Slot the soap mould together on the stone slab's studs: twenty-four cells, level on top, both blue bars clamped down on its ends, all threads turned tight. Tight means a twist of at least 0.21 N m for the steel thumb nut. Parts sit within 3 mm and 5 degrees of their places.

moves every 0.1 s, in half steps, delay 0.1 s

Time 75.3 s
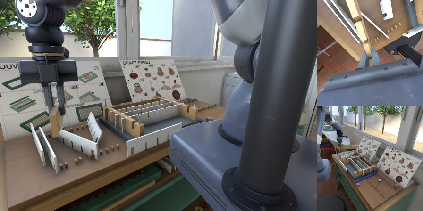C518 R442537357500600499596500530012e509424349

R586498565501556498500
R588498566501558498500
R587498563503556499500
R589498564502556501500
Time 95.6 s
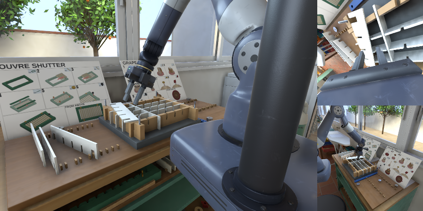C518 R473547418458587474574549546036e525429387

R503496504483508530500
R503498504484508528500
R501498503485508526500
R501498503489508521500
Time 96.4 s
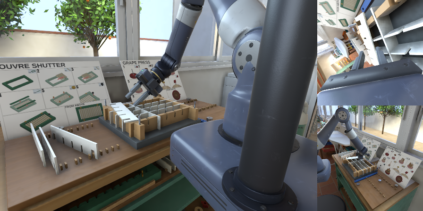C518 R473546420431564467557577528036e531436399

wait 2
R492508494500498500500
R483516489502498501500
R478520487503498499500
R481518488503498499500
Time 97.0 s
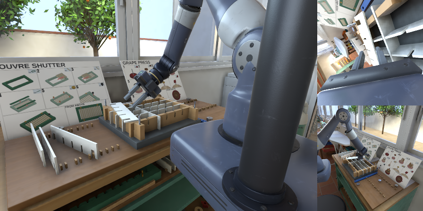C518 R470549418431564466557577529036e528438400

R483514489
R487512491
R488512492
R488512492
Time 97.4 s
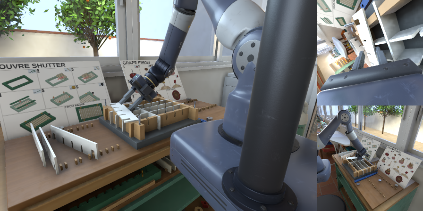C518 R466552416431564466557576530036e525440401

R488512492
R490510493
R494502495
R496494498
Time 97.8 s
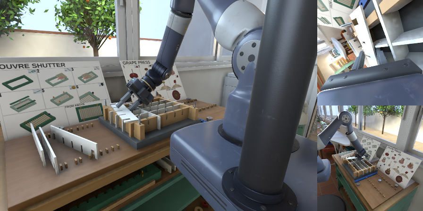C518 R464555415431564466557576530036e523441401

R498486499
R499482497
R497480496
R497480496
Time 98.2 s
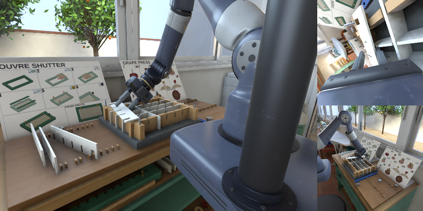C518 R463552414431564466557576530036e523439399

R499484497
R499490497
hold
hold
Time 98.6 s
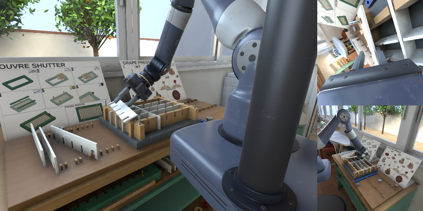C518 R462550414431565466557576530036e523438398

R503498499500500500464
hold
hold
hold
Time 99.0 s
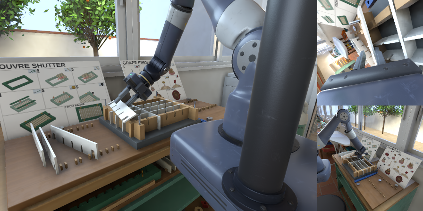C518 R462550414432565466557576530026e523438398

hold
hold
hold
R501500498500500500500
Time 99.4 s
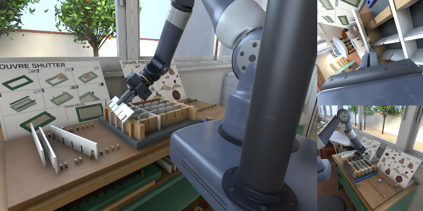C518 R462549414431564466557577530004e523438398

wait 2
R504482500
R508466502501500498500
R510468503506498492500
R513480502511494483500
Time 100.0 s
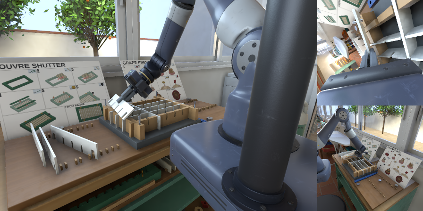C518 R463545414432566467558575531004e525434394

R513492500512492475500
R513500500515492474500
R513502502517492475500
R513502502517492475500
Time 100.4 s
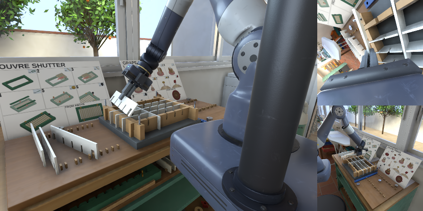C518 R465544414445578470567563540004e525430389

R513502502518492473500
R513502502518492473500
R514500503517494475500
R514500503519494476500
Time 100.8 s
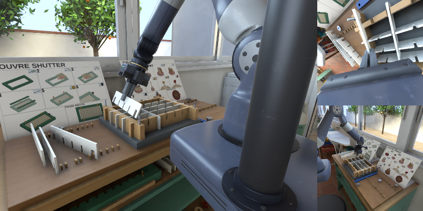C518 R468545415466592480575540552004e523427382

R514500503520492474500
R514498503520492474500
R514498503519492476500
R513498502518492478500
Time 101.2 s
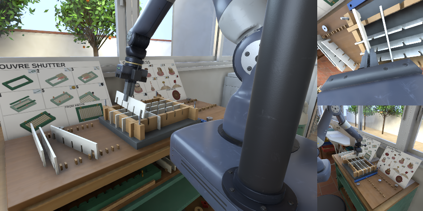C518 R471545416485598492578517560004e520426378

R510498503516494481500
R508498502513496487500
R506500501506498492500
hold
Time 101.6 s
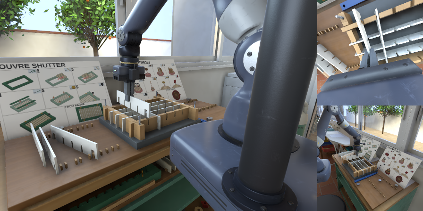C518 R472545416497600502577501564004e518426375

hold
R503498499
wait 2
R503500499498498499500
R503504499496498498500
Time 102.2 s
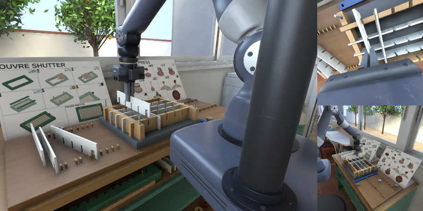C518 R473545416498600502576500564004e518426375

R503516499
R503528499
R501532498
R501528498
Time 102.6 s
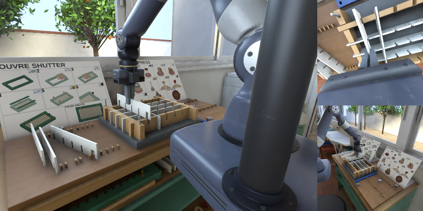C518 R473549416499600501576500565004e516428377

R503526499500500500500
R503524499
R503524499
R503528499
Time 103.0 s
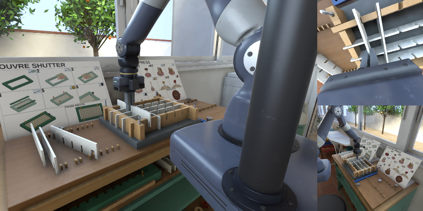C518 R473556416499600501576500565004e512431380

R503522499
R503516499
hold
hold
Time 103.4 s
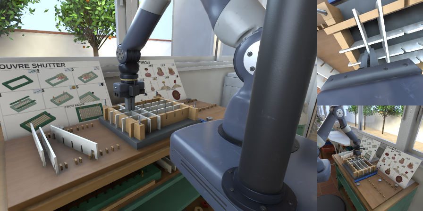C518 R473560416499600501576500565004e511433382

R503498499
hold
hold
hold
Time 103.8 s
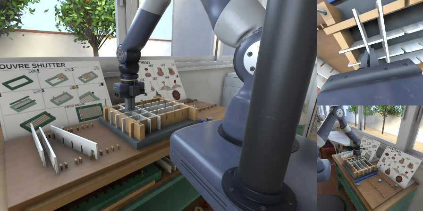C518 R473560416499600501576500565004e511433382

R502498501500500500511
hold
hold
hold
R501500498
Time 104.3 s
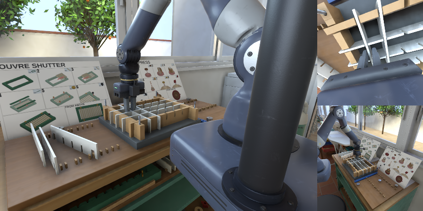C518 R473560416499600501576500565015e511433382

hold
R503498499
R503488499
R503478499
